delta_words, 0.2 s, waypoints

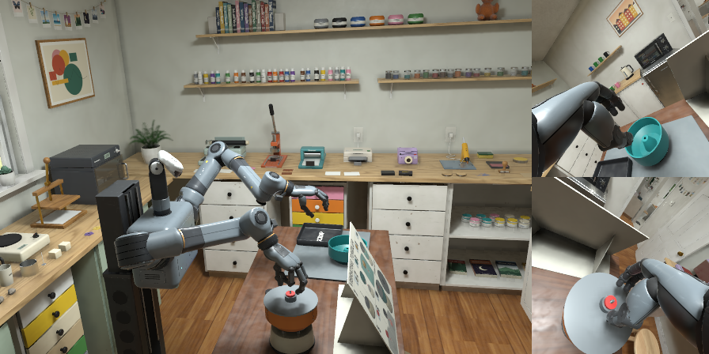R 38 739 1203, 0 100 2, 82 1 -57, 51, tips 17 13 124, 27 80 124, 6 80 125, -13 40 67. L 173 695 1667, 46 89 2, -89 46 -5, 44, tips 17 -17 123, 26 -77 124, 6 -77 125, -15 -78 121. Base. Camera 943, -1 31 95, 100 5 0

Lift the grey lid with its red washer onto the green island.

R right 1 down 6 away 1 tipaway 0 close 4t500504500i500499500m500498500r500500500 L right 0 close 1t500500500i500500500m500500500r500500500 B500500500
